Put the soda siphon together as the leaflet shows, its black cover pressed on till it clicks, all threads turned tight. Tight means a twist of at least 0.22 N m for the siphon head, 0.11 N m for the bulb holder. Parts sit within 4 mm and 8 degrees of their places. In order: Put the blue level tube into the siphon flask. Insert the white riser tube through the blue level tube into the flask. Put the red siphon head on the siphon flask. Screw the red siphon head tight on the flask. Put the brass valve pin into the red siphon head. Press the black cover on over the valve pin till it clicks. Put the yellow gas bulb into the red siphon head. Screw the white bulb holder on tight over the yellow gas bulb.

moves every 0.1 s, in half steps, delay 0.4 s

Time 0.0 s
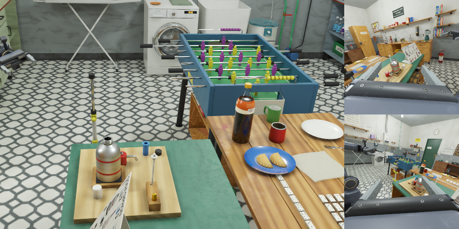C527 R329659533554507584583477449110e232645524 L341659661567507426427524436110e240647658

hold
B503499502
B511495506
B522490512
B532486518
B541483524
B549480529
B555477532
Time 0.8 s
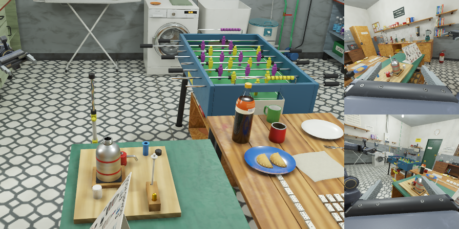C527 R332659533553507585583477450110e234645523 L343659660568507427428524435110e241647657

B558475534
B561475535
B561475535
B558476533
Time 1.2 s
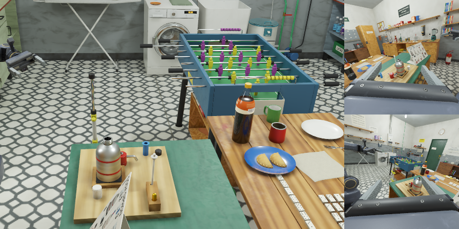C527 R355659528546507588587477457110e255645512 L356659656573507432433524430110e253646646

B552478530
B546481527
B538484522
B528487517
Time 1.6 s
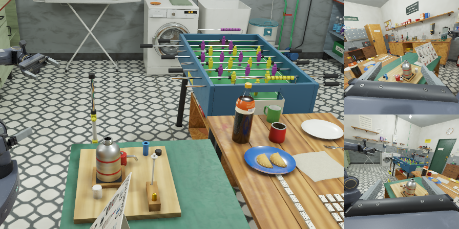C527 R387659524536507593591477466110e288645498 L374659652580507440440524423110e272647632

B519491512
B509496505
hold
hold
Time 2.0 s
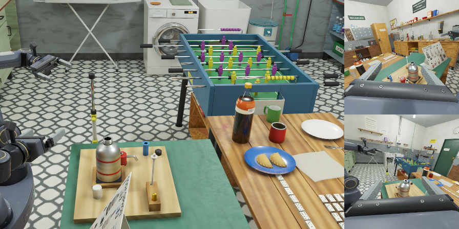C527 R410659524529507595594477473110e316645490 L387659651584507446446523419110e288647622

hold
hold
R527510515492504504460 L526516498502498507460
R553522531484508510460 L550534494504498514460
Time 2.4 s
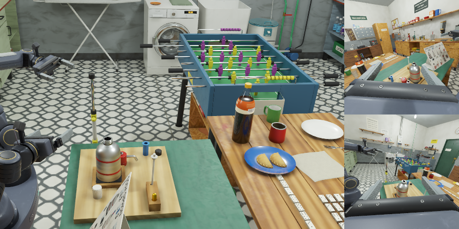C527 R413659525528507596594477474110e322645489 L389659651585507448448524418110e293647619

R577532543477510514460 L571548493507496519460
R588536548474512515460 L582554492508496521500
R592538549474512515460 L586558491509494524460
R590538549474514515460 L584558492507494525471
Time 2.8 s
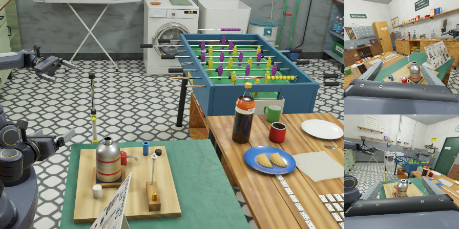C527 R417661527530511595594478473110e323644488 L393661650585510448447523418110e293646620

R590536549474514517467 L582558492507494525500
R589536551474514517500 L584558492509494524500
R587536550474514517500 L582556492507496523500
R588536548474514517500 L583556490507496523500
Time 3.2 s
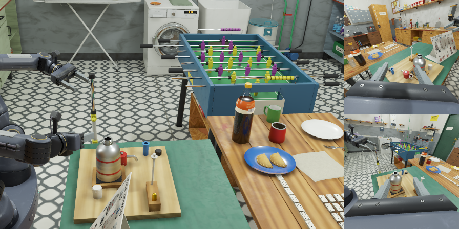C527 R436669537534532588594484469055e336641488 L411673648583527452446519418066e302642626

R590536549473514519500 L585558491509494524500
R588536548475514520500 L582556492507494523500
R585538549475514520500 L580556491507494523500
R583538549475514520500 L580558491507494523500
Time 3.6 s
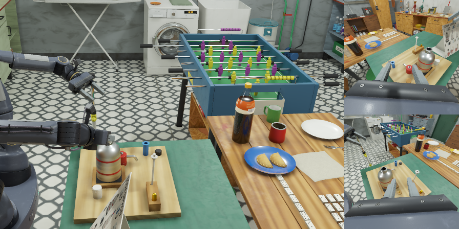C527 R455677548537553576592489463030e354640488 L429686646578545456446513417058e315640635

R584540547477514520500 L580558491507494523500
R578540545478512518500 L578558491507494523500
R560542537483510514500 L576560490507496523500
R538538526489506509500 L574562490507496523500
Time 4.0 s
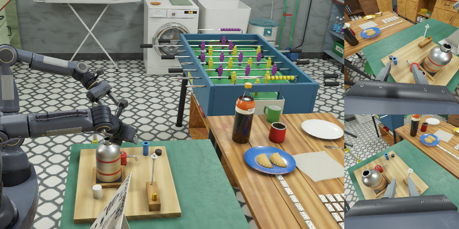C527 R474685558534572561590495456030e378643495 L447699645570561462447509415058e331640645

R515522511 L571564488507494523500
L565564487507494523500
L548560488507496519500
R498496499500500500500 L530548490505498512500
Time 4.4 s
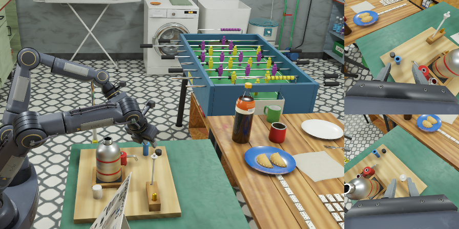C527 R490695567528584547586500449030e399650510 L465713643559574468449504414058e353645651

L512526495
hold
hold
hold
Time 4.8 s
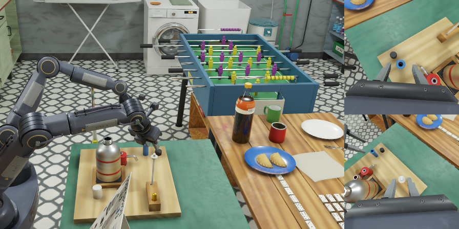C527 R491697568527585546586500449030e401652513 L477726640547584473451500413058e373652649

hold
hold
hold
hold
hold
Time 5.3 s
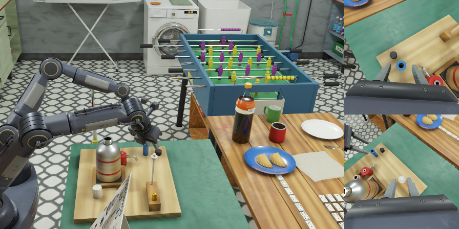C527 R491696568527585546586500449030e402653513 L478728640547584474451500413058e377654649

R496498499 L496496499
hold
R497496497
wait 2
L506518495
L511538493
L513544491
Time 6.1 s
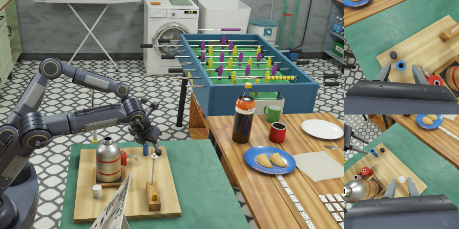C527 R491696568527585546586500449030e401652513 L478728640547584474451500413058e376653649

L511536493
L506520495
hold
L498498499
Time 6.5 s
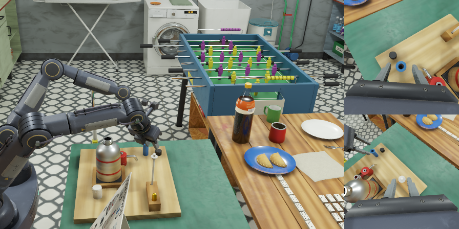C527 R491696568527585546586500449030e401652513 L480732639547584474451500413058e379655649

hold
L498498499500500500470
hold
hold
hold
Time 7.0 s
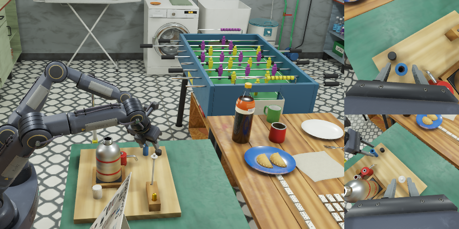C527 R491696568527585546586500449030e401652513 L481737638547584474451500413058e381657649

hold
hold
L498496499
L498480499500500500493
L497460497
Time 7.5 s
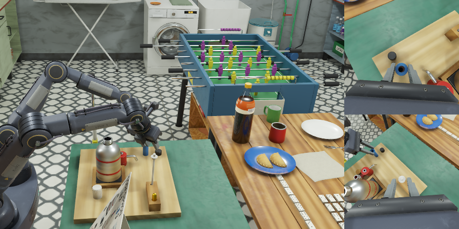C527 R491696568527585546586500449030e401652513 L481737638547584474451500413034e381657649

L484442485500504500504
L470432470500510500500
L455426455500512500500
L448428446500514500500
L442426442500516500500
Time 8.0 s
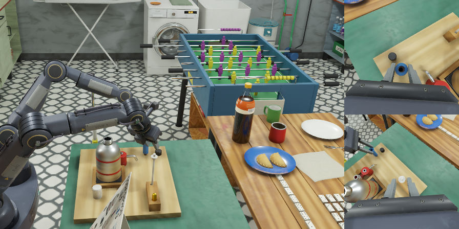C527 R491696568527585546586500449030e401652513 L481733638547584474451500413034e380656648

L442430442500516500500
L441432440500514500500
L441432440500514500500
L439432439499516502500
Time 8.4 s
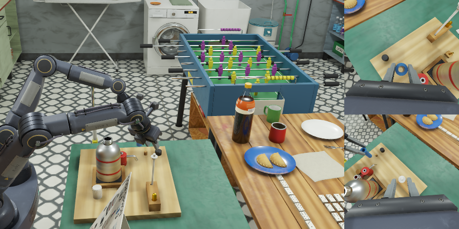C527 R491696568527585546586500449030e401652513 L473718629545584470444500417034e370649646

L439436439499516502500
L437436439500514500500
L439438439500514500500
L447452448500512500500
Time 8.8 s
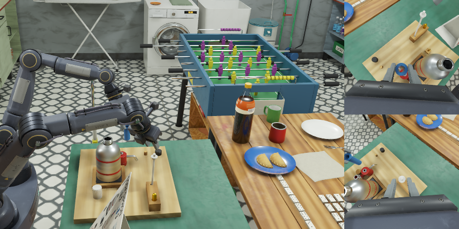C527 R491696568527585546586500449030e402652513 L460703617542584466435501424034e358643643

L460468460500510500500
L477486478
L492496493
hold
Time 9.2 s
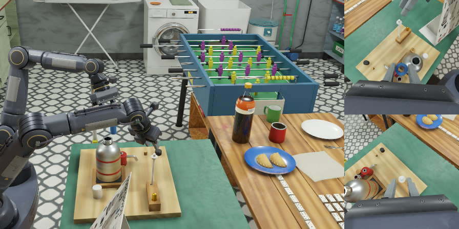C527 R491696568527585546586500449030e402653513 L447690604537584461427500431034e349640642

L498498499
hold
hold
L498500499
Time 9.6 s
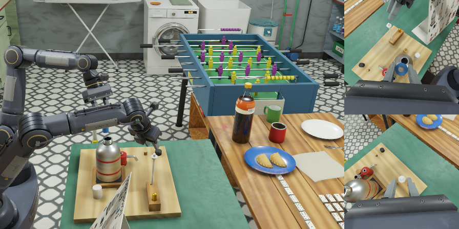C527 R491696568527585546586500449030e402653513 L442686598535584460425500434034e345640642

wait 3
L502498486
L508498473
L513500464
L511500466
L507504471
L504508480
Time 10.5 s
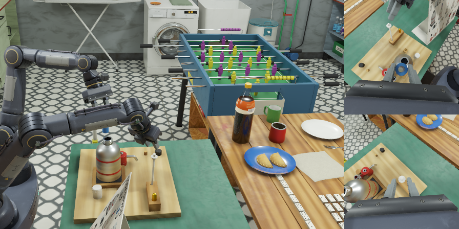C527 R491696568527585546586500449030e402653513 L442686597535584460425500434034e346640642

L501508490
hold
hold
hold
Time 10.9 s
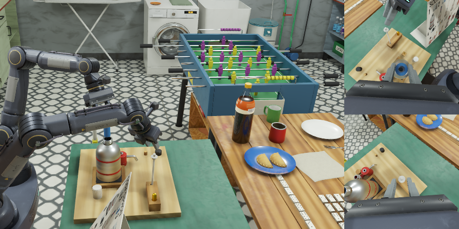C527 R491696568527585546586500449030e402653513 L445686591535585460425500434034e350640640

hold
L498502499
L498508499
L497516501
R497502501 L497522501
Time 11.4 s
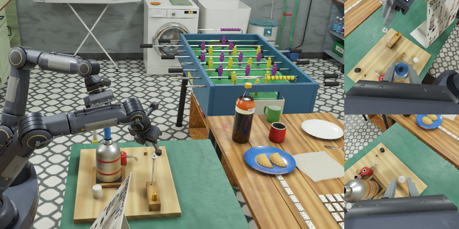C527 R491696568527585546586500449030e402652513 L445688589535584460425500434034e351640640

R500514506501500503500 L498530499
R503526509502500507500 L498538499
R507534513502500507500 L498542499
R507534513503500505500 L498536499
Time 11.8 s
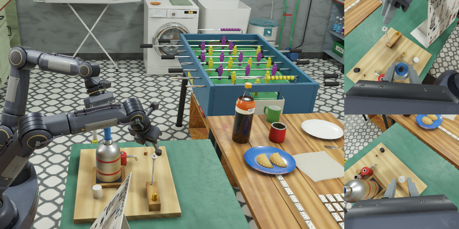C527 R491696568527585546586500449030e402653513 L445690589535584460425500434034e351640640

R503530509 L498524499
R502526507 L497514501
R499514504 L497506501
L498502499
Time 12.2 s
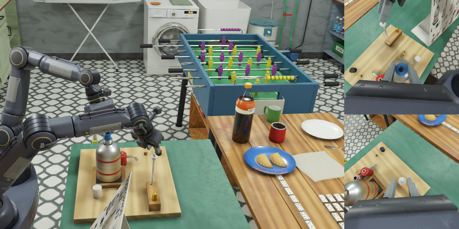C527 R492702571524585547586504449030e404655515 L446699589535584460425500434034e351640640

R498498499
hold
R498498499500500500477 L496498499500500500540
L496498499500500500540
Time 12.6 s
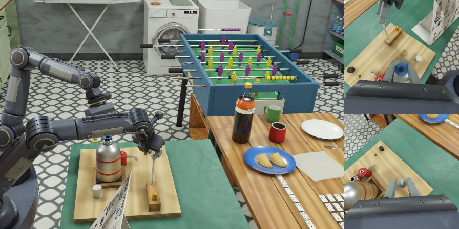C527 R493707572523585547586505449030e406656515 L446702590535584460425500434034e352640640

L498498499500500500540
L498498499500500500540
L498498499500500500540
hold
hold
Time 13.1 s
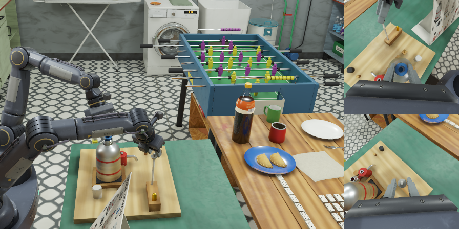C527 R493707572523585547586505449029e406656515 L445702589535585460425500434034e352640640

R497500501500500500497
R497496501 L497496501
R498480499 L493478508500504500500
R498464499 L488460517500510500500
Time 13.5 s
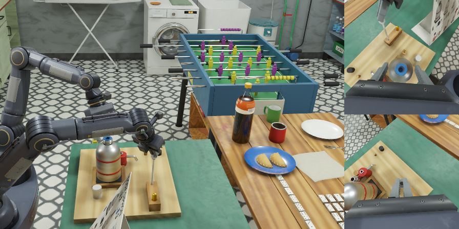C527 R493707572523585547586505449008e406656515 L445702589535585460425500434074e352640640

R500454500 L486466533500520500500
R498452499 L486484546500530500500
R487446502501498498500 L488502553498536499500
R469438505499494497500 L487512555500536500500e516510522
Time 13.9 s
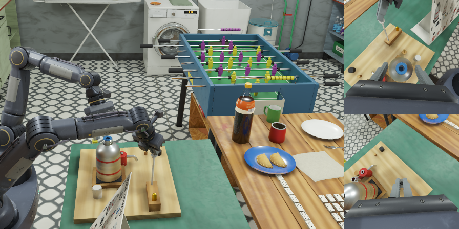C527 R493704572523585547586505449008e406656515 L445699590534585459423500436076e351640640

R446430506499490497500 L487516555500536500500
R431430508501490498500 L489520555500536500500
R424432510501488498500 L490522553500538500500
R421434511499488497500 L490524553500538500500
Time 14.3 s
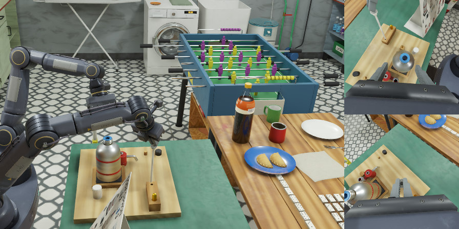C527 R491693572523585547586504450008e405656517 L442696601524584452411500455076e351641643

R419434511498488499500 L490526553500536500500
R417436512500488500500 L488528551500534500500
R415436511501488498500 L492528539500530500500
R415438511499488497500 L494524527501528496500
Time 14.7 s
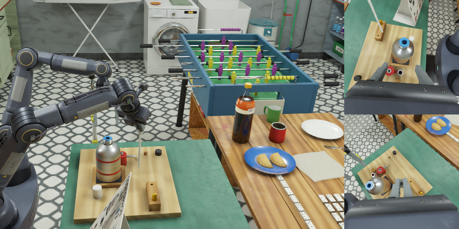C527 R477679574521585549590503457008e396649514 L440701613510584447402500481076e355643647

R417440510498488499500 L494514513500536485500
R417442510500488500500 L497504503499550470500
R428458509501490498500 L498498499497568455500
R443472508501492498500 L499498497496586446500
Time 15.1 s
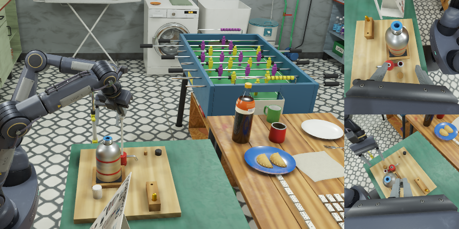C527 R459665577518585550594501465008e386643511 L439707622498584446400500505076e362647651

R468486503 L498500499495592442500
L500500500495592442500
R498500499 L499498497496592440500
L499498497496592440500
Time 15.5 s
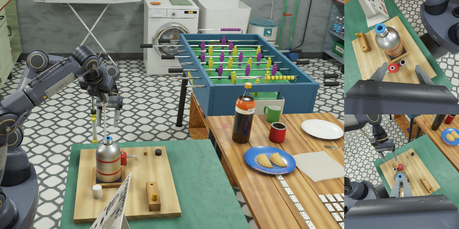C527 R443655579515585551596500472008e378640509 L438708624496584446414525545076e363648652

L496498499496592440500
L498500499495590442500
L499500497495594442500
L498498499497592443500
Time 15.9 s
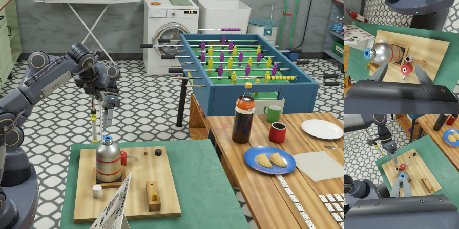C527 R441654580514585551596500473008e376640508 L438708623496584446479552583076e363650655

L498498499496592440500e501516523
L498498499495590442500
L498498499496578451500
L499500497497560463500
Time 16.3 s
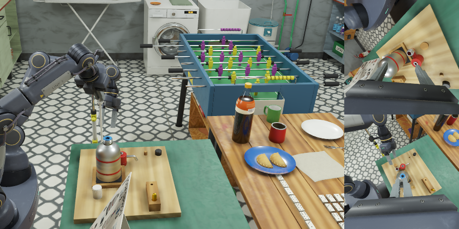C527 R441654580514585551596500473008e376640508 L438708623495584446556547568076e363652659

L504506495503542478500
L508512494511530491500
L511518491516528496500
L513520491518530497500
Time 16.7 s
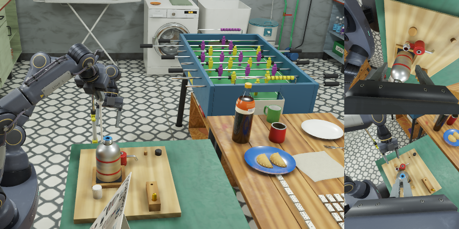C527 R441654580514585551596500473008e376640508 L438708624495584447597517518076e363655663

L513520491518532495500
L515522492519534493500
L515522492517532493500
L515522492518532491500
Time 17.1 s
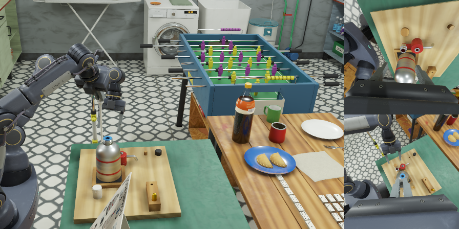C527 R441654580514585551596500473008e376640508 L441712622489589455599509494076e369658663

L517522493516532490500
L518520491516532490500
L517520493514532488500
L518522491515534486500
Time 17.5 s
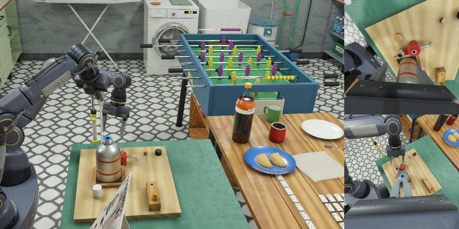C527 R441654580514585551596500473008e376640508 L444716621484594471595507471076e377660659

L517522493513534485500
L519522493513532485500
L514524494511530485500
L513526493511532485500
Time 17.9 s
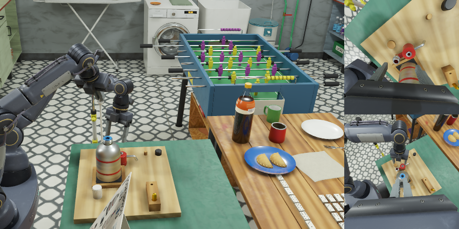C527 R441654580514585551596500473008e376640508 L448721619487598485586504449076e382662656

L509528497508524488500
L505530497504514493500
L501518498501506496500
hold
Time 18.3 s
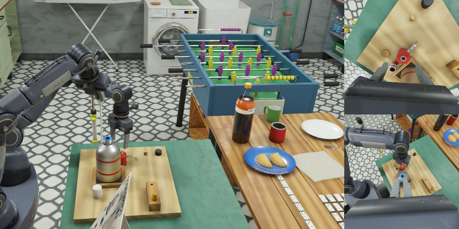C527 R441654580514585551596500473008e376640508 L452727618495600497571501430076e384662654

L498498499
hold
hold
hold
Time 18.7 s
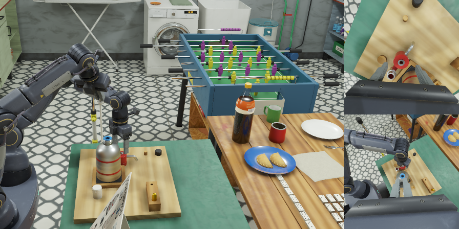C527 R441654580514585551596500473008e376640508 L454732617500600500564500423076e385663654

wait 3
R502498515
R506498533
R510500543
R508500540
R508502536 L498498499
R508506530
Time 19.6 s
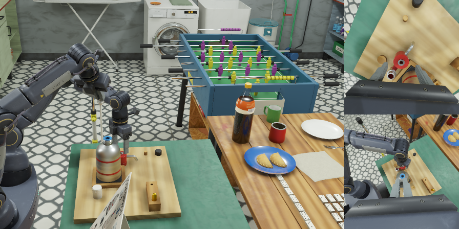C527 R441654581514585551596500473008e377640509 L454732617500600500564500423076e385663654

R504516520
R498524506
R496534499
R497544497
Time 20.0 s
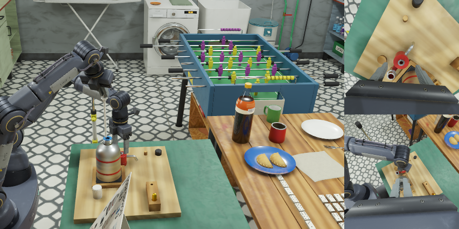C527 R444654589514585551596500473008e381641516 L454732618500600500564500423076e385663654

R499566497
R499584497
R498590499
R496592499
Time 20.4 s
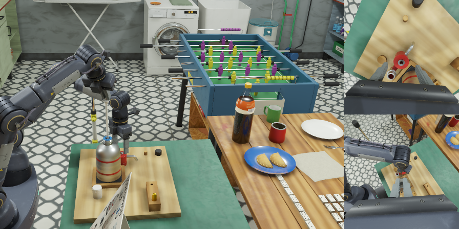C527 R445660592514585551596500473008e381641515 L454732618500600500564500423076e385663654

R497588497
R499580497
R498560499
R498542499
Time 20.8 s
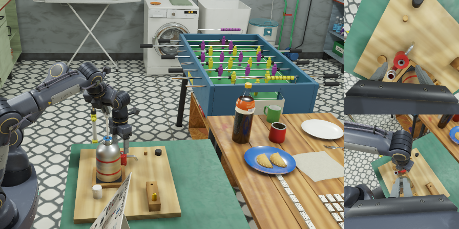C527 R445676592514585551596500473008e379640510 L454732618500600500564500423076e385663654

R496520499
R499504497
hold
R498498499
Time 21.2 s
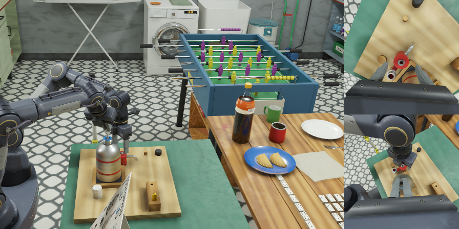C527 R445694592514585551596500473008e379640509 L454732618500600500564500423076e385663654

L498502499
R498502499 L497518501500502500500
R498506499 L497536501
R498512499 L499544502
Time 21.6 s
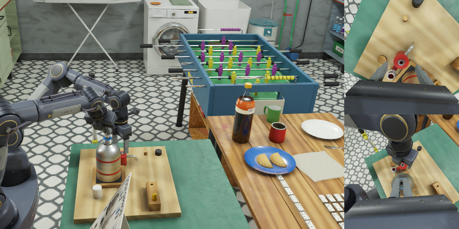C527 R445696592514585551596500473008e379640509 L454732618500600500564500423076e385663654

R498514499 L500542500
R498510499 L498540499e514520509
L498532499
L496518499500502500500
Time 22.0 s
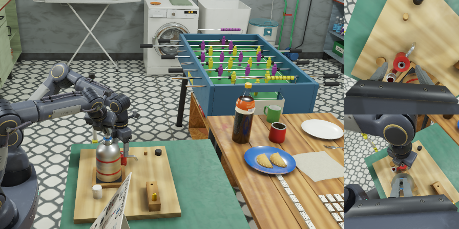C527 R445698592514585551596500473008e379640509 L454737618500600500563500422076e386664655

L498506499
hold
hold
R498498499500500500520 L498498499500500500460
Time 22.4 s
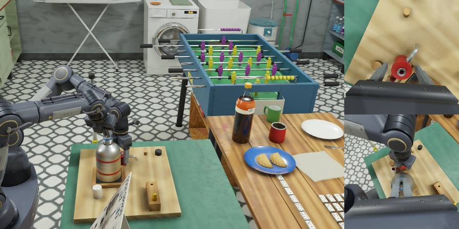C527 R445699592514585551596500473008e379641509 L454745618500600500563500422076e388667656

L498498499500500500460
L498498499500500500460
hold
L498498499500500500460
L498498499500500500460
R497496495 L498494499500498500490
